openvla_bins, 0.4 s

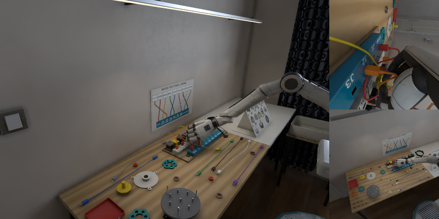R 154 196 1349, -69 37 62, -58 22 -78, 2, tips 23 49 155, 26 80 158, 9 64 89, -14 61 79, -31 59 72. Base. Camera 717, 1 -94 -35

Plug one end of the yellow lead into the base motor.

128 122 126 128 128 128 0 128 130 127 129 126 127 128 128 128 128 128 128 128 128 128 128 128 128
